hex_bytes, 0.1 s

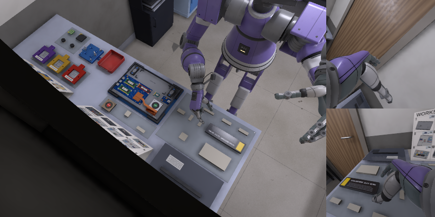R 183 1004 456, 54 76 -37, -58 2 -81, 42, tips 15 7 124, 15 86 126, 6 43 74, -10 40 66. L 303 513 229, -91 24 -32, -34 -5 94, 96, tips 15 12 123, 21 -106 124, 4 -106 125, -13 -107 122. Base. Camera 1089, -3 90 44, 100 3 0

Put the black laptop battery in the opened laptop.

8B98378D97FF7BB80E8F9800800800800800800800800800800800800800800800800800800000800800800800800800800800800800800800800800800
